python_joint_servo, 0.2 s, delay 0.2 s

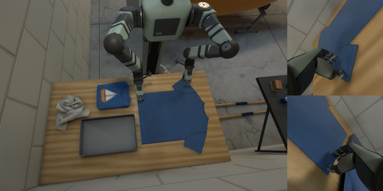R joints 116 17 21 129 26 47 -1, 421 -175 39, 0 1 -100, 100 0 0, 30, tips 13 19 104, 17 61 105, 4 63 105, -10 62 102. L joints 101 15 38 142 72 62 39, 340 161 38, 0 -1 -100, -100 1 0, 38, tips 13 -14 105, 18 -66 106, 4 -65 105, -10 -64 102. Torso joints 756. Base. Camera 776 -226 982, -35 7 -94, 11 99 3
right.servo_j([2.021, 0.301, 0.370, 2.247, 0.450, 0.817, -0.024])
right.gripper.move(0.030)
right.move_thumb(0.013, 0.019, 0.104)
right.move_index(0.017, 0.061, 0.105)
right.move_middle(0.004, 0.063, 0.105)
right.move_ring(-0.010, 0.062, 0.102)
left.servo_j([1.756, 0.262, 0.660, 2.477, 1.256, 1.083, 0.683])
left.gripper.move(0.038)
left.move_thumb(0.013, -0.014, 0.105)
left.move_index(0.018, -0.066, 0.106)
left.move_middle(0.004, -0.065, 0.105)
left.move_ring(-0.010, -0.064, 0.102)
torso.move(0.756)
base.move(0.000, 0.000, 0.000)

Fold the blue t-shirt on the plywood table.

right.servo_j([2.013, 0.305, 0.366, 2.244, 0.439, 0.826, -0.035])
right.gripper.move(0.031)
right.move_thumb(0.013, 0.018, 0.104)
right.move_index(0.018, 0.061, 0.105)
right.move_middle(0.004, 0.061, 0.105)
left.servo_j([1.758, 0.248, 0.654, 2.477, 1.261, 1.081, 0.702])
left.gripper.move(0.034)
left.move_thumb(0.013, -0.015, 0.105)
left.move_index(0.017, -0.063, 0.105)
left.move_middle(0.004, -0.063, 0.105)
left.move_ring(-0.010, -0.063, 0.102)
